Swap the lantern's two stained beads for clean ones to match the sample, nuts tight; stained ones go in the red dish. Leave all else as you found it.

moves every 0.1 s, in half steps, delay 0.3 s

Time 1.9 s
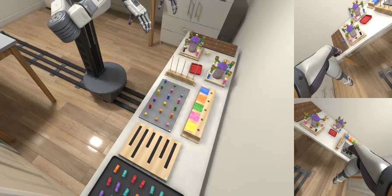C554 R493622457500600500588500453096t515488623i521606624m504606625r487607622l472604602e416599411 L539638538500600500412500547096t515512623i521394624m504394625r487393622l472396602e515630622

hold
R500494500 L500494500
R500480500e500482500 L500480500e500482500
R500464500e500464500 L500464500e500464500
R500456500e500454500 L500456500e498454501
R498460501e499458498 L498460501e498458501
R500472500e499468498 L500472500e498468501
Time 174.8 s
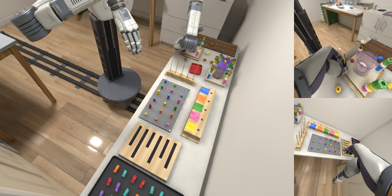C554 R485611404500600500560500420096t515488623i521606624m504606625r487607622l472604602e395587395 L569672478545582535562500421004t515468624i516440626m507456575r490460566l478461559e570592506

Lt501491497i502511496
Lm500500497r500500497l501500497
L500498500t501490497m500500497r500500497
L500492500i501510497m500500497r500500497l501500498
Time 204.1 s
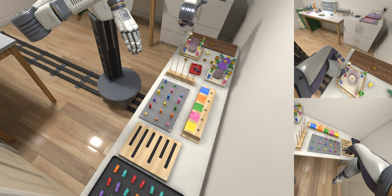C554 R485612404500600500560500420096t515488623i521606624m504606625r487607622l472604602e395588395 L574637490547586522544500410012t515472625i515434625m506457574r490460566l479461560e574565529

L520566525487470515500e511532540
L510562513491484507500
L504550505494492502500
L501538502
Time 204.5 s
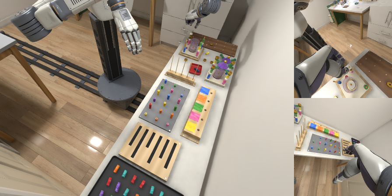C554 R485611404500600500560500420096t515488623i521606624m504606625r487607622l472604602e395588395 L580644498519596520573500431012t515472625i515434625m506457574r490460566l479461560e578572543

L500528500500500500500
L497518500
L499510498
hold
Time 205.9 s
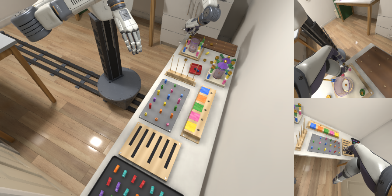C554 R485611404500600500560500420096t515488623i521606624m504606625r487607622l472604602e395588395 L581656499516597518576500435005t515467625i515438626m506457574r490460566l479461560e579577543

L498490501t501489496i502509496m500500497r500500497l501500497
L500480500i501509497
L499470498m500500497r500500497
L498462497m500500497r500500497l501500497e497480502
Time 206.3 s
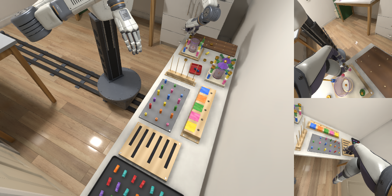C554 R485612404500600500560500420096t515488623i521606624m504606625r487607622l472604602e395588395 L580655499516597518576500435003t515466624i516440625m506457573r490460565l479461559e579577543

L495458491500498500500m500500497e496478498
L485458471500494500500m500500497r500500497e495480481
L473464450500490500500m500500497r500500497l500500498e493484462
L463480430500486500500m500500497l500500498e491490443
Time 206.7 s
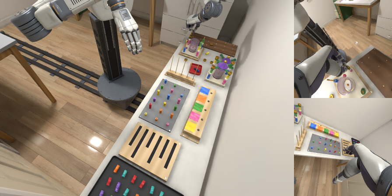C554 R485611404500600500560500420096t515488623i521606624m504606625r487607622l472604602e395588395 L580648498515597518577500436000t515463623i516442624m506457569r491460561l480461555e578573544

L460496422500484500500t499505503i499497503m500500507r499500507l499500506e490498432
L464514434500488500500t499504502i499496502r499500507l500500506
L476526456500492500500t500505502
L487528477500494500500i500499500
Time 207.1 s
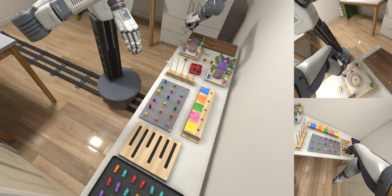C554 R485611404500600500560500420096t515488623i521606624m504606625r487607622l472604602e395588395 L573643485514597520582500443000t515459622i516445624m506457567r490460560l479461554e577571533

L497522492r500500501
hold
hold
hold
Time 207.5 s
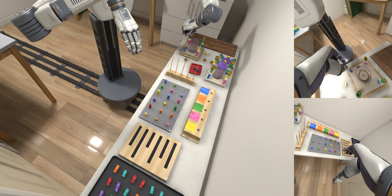C554 R485611404500600500560500420096t515488623i521606624m504606625r487607622l472604602e395588395 L570648479513597521585500447000t515464624i516442625m506457574r490460566l479461559e576574526

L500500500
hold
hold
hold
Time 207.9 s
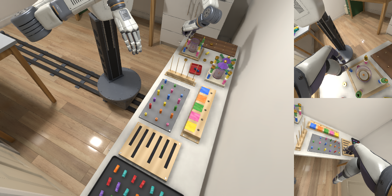C554 R485611404500600500560500420096t515488623i521606624m504606625r487607622l472604602e395588395 L570649479513597521585500447000t515464624i516442625m506457574r490460566l479461559e576574527

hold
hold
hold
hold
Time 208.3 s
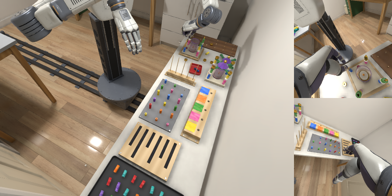C554 R485611404500600500560500420096t515488623i521606624m504606625r487607622l472604602e395588395 L570649479513597521585500447000t515464624i516442625m506457574r490460566l479461559e576574527

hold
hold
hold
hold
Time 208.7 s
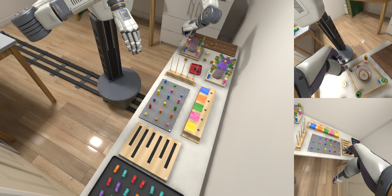C554 R485611404500600500560500420096t515488623i521606624m504606625r487607622l472604602e395588395 L570649479513597521585500447000t515464624i516442625m506457574r490460566l479461559e576574527

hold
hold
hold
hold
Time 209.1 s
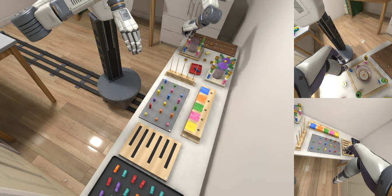C554 R485611404500600500560500420096t515488623i521606624m504606625r487607622l472604602e395588395 L570649479513597521585500447000t515464624i516442625m506457574r490460566l479461559e576574527

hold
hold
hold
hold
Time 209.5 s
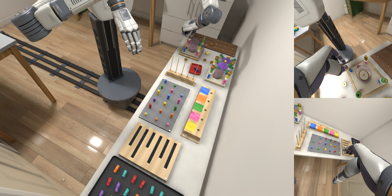C554 R485611404500600500560500420096t515488623i521606624m504606625r487607622l472604602e395588395 L570649479513597521585500447000t515464624i516442625m506457574r490460566l479461559e576574527

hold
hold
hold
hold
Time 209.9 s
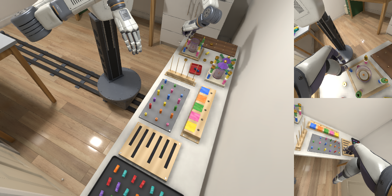C554 R485611404500600500560500420096t515488623i521606624m504606625r487607622l472604602e395588395 L570649479513597521585500447000t515464624i516442625m506457574r490460566l479461559e576574527

R482506486500504500500 L495494507t500504500i500496500
R461510472499508498500 L491488512t500509500i499491500
R440516458499512498500 L486486518500498500500i499492500
R427520448499514498500 L483486526500496500500
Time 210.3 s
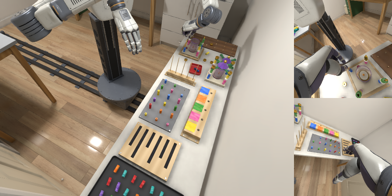C554 R484612403500600500559500419096t515488623i521606624m504606625r487607622l472604602e394588395 L570648479513597521585500447001t515465624i516442625m506457574r490460566l479461559e576574527

R415524440497516500500 L484490535497494500500
R404526433497518500500 L485494542496492501500
R401528428497520500500 L487498551496490501500e506496563
R399528429497520500500 L486502557494488499500e505500572
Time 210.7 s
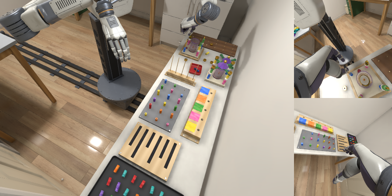C554 R469616393501600499551498414096t515488623i521606624m504606625r487607622l472604602e377591399 L566646484513597520586499449012t515472624i515434625m506457574r490460566l479461559e577573534

R398528428497520500500 L485508562494486499500e503506576
R398528428496522498500 L488512565494486499500e502522587
R402530430496520498500 L489514567494486499500e499536590
R401532428497520500500 L490514569494484499500
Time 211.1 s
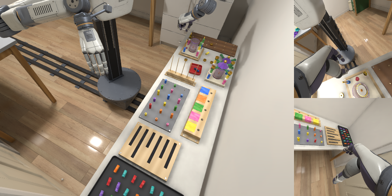C554 R448622377501600497538497408096t515488623i521606624m504606625r487607622l472604602e357592410 L563646496512598517590497456012t515473624i515434625m506457574r490460566l479461559e578573549

R400534431497522500500 L489514567493484498500
R402540437497522500500 L488516565493484498500
R404550445496520501500 L486516564494486499500
R405562453496522501500 L488518565494486499500
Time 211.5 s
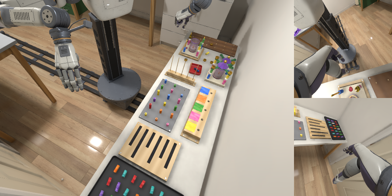C554 R427628362502600495523495403096t515488623i521606624m504606625r487607622l472604602e344591420 L561649510511598513594494467012t515473624i515434625m506457574r490460566l479461559e577580569

R408572463497522500500 L489520564493486498500
R410578469497522500500 L489524564493484498500
R411584471497522500500 L489526564495484497500
R413586474497522500500 L490528561496486498500
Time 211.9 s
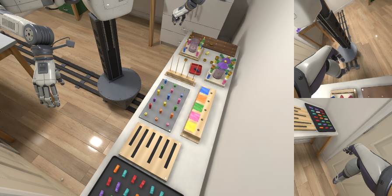C554 R408641352501600493508493401096t515488623i521606624m504606625r487607622l472604602e337589428 L558653523511599510597491477012t515473624i515434625m506457574r490460566l479461559e570588587

R412588475496522501500 L488530560495486497500
R411588473496522501500 L488532560495486497500
R411586473498522501500 L490532561495486497500
R413586474498522501500 L488530560495486497500
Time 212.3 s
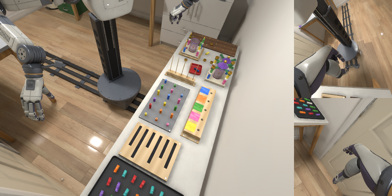C554 R389659346499600491493491401096t515488623i521606624m504606625r487607622l472604602e335588431 L556659536512599507599488488012t515473624i515434625m506457574r490460566l479461559e558596604

R412588472497524502500 L488530560495486497500
R411586473496524501500 L490530559495486497500
R413584474496522501500 L490528556498488497500
R418582476497520502500 L491526550498488497500e435514533
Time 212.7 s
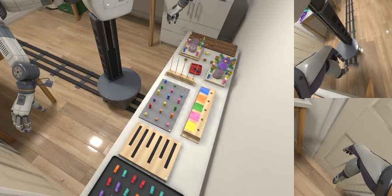C554 R370677340497599489476489403096t515488623i521606624m504606625r487607622l472604602e337590429 L553665549514599504599486499012t515473624i515434625m506457574r490460566l479461559e543602617

R426574477498518501500 L492522542498490497500e441516526
R436564479498516501500 L493518533498492497500e452508520
R452546487498514501500 L496512524499494498500
R470530491498508501500 L496510518
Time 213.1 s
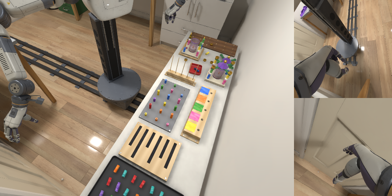C554 R353694335495599488463487408096t515488623i521606624m504606625r487607622l472604602e342597423 L551671559516599503598484508012t515473624i515434625m506457574r490460566l479461559e528604624

R484516495498504501500 L499506511500498500500
R493508498e508502491
hold
L500500500
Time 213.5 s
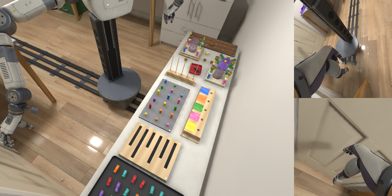C554 R345702332494599488457486411096t515488623i521606624m504606625r487607622l472604602e345602420 L550673564517599502598483511012t515473624i515434625m506457574r490460566l479461559e523604626

hold
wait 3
L502500499
hold
hold
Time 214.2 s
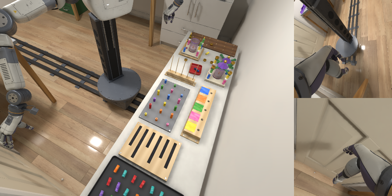C554 R345702332494599487457486411096t515488623i521606624m504606625r487607622l472604602e346601419 L550673564517599502598483511012t515473624i515434625m506457574r490460566l479461559e523604626

hold
R500502500
R500506500e500506500 L499506498e496510501
R500512500e500514500 L499512498e498518501
R500520500e500520500 L500520500e498522501
R500526500e500526500 L500526500e498526501
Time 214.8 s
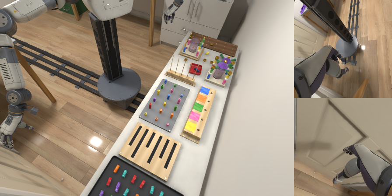C554 R345702332494599487457486411096t515488623i521606624m504606625r487607622l472604602e346602419 L551673564517599502598483511012t515473624i515434625m506457574r490460566l479461559e523605626

R500532500e502532499 L500532500e498530501
R500540500e503538498 L500538500e501532502
R500544500e503542498 L500544500e501534502
R500542500e503540498 L500542500e503536500
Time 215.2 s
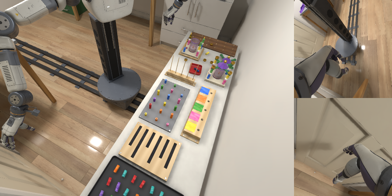C554 R345707332494599487457486411096t515488623i521606624m504606625r487607622l472604602e346607419 L550678563517599502598483511012t515473624i515434625m506457574r490460566l479461559e523610626

R500540500e502540499 L500540500e498538501
R502534499e500536500 L500534500e498536501
R500534500e500536500 L500534500e498534501
R500534500e500534500 L500534500e500532500
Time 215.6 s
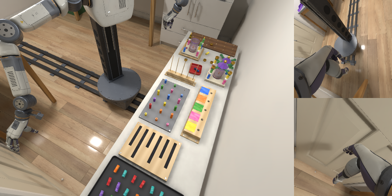C554 R345717332494599487457486411096t515488623i521606624m504606625r487607622l472604602e347616419 L550688563517599502598483511012t515473624i515434625m506457574r490460566l479461559e524618626

R500532500e500530500 L500532500e498530501
R502532499e500532500 L500532500e498532501
R500532500e500532500 L500534500e500534503
R498538501e500538500 L500538500e501538502
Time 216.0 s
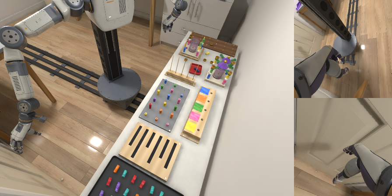C554 R345723332494599488457486411096t515488623i521606624m504606625r487607622l472604602e347623419 L551694563517599502598483511012t515473624i515434625m506457574r490460566l479461559e524625626

R500538500e498540501 L500538500e498540501
R501536502e498538501 L500534500e498538501
R500538500e502538499 L500538500e498536501
R500534500e500534500 L500534500e498534501
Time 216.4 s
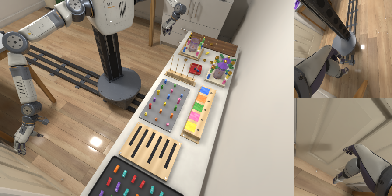C554 R345731332494599487457486411096t515488623i521606624m504606625r487607622l472604602e347630419 L550702563517599502598483511012t515473624i515434625m506457574r490460566l479461559e524633626

R500534500e502534499 L502534499e501534502
R500536500e500536500 L500538500e501536502
R500540500e500540500 L500540500e498538501
R500536500e500536500 L500536500e498536501
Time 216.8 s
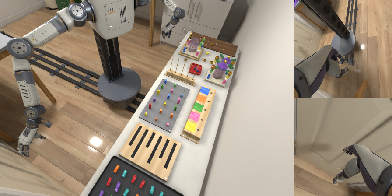C554 R345738332494599488457486411096t515488623i521606624m504606625r487607622l472604602e347638419 L551709563517599502598483511012t515473624i515434625m506457574r490460566l479461559e524640626

R500534500e500534500 L500534500e498534501
R500532500e500534500 L500532500e500534503
R498536501e500536500 L500536500e498538504
R500540500e500540500 L500540500e498540501
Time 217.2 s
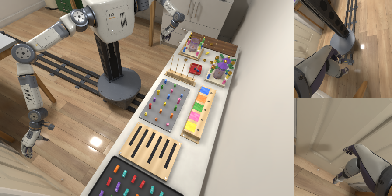C554 R345746332494599487457486411096t515488623i521606624m504606625r487607622l472604602e347645419 L551717563517599502598483511012t515473624i515434625m506457574r490460566l479461559e524648626

R502538499e500540500 L500538500e498538501
R500538500e500538500 L500536500e498536501
R500536500e500536500 L500534500e498536501
R500538500e500536500 L500536500e500534500
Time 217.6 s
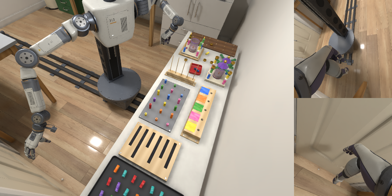C554 R345754332494599488457486411096t515488623i521606624m504606625r487607622l472604602e347653419 L551725563517599502598483511012t515473624i515434625m506457574r490460566l479461559e524656626

R500536500e500536500 L500536500e498536501
R500536500e500536500 L500538500e500536500
R500534500e500534500 L500536500e500534500
R500534500e500534500 L500534500e500532500
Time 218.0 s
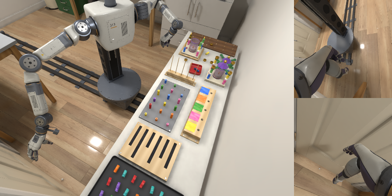C554 R345762332494599487457486411096t515488623i521606624m504606625r487607622l472604602e347661419 L550732564517599502598483511012t515473624i515434625m506457574r490460566l479461559e524663626

R500532500e500532500 L500530500e498532501
R500530500e500530500 L500530500e498532501
R500528500e500530500 L500530500e501532502
R500536500e500536500 L500536500e500534500
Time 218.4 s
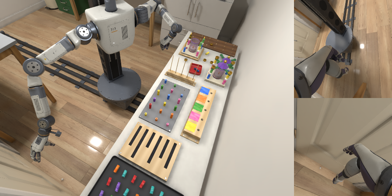C554 R345769332494599488457486411096t515488623i521606624m504606625r487607622l472604602e347668419 L551739563517599502598483511012t515473624i515434625m506457574r490460566l479461559e524670626

R500536500e500536500 L500536500e498534501
R500536500e500534500 L500534500e498534501
R500532500e498534501 L500534500e498536501
R500534500e500534500 L500534500e498534501
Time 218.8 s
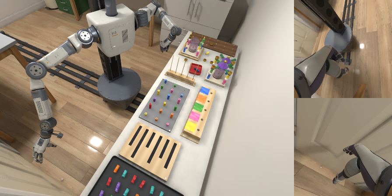C554 R345776332494599487457486411096t515488623i521606624m504606625r487607622l472604602e347675419 L551746564517599502598483511012t515473624i515434625m506457574r490460566l479461559e524677626

R498532501e500532500 L500532500e500532500
R500532500e500532500 L500532500e500532503
R500536500e500536500 L500536500e500536500
R502536499e500536500 L500536500e500536500
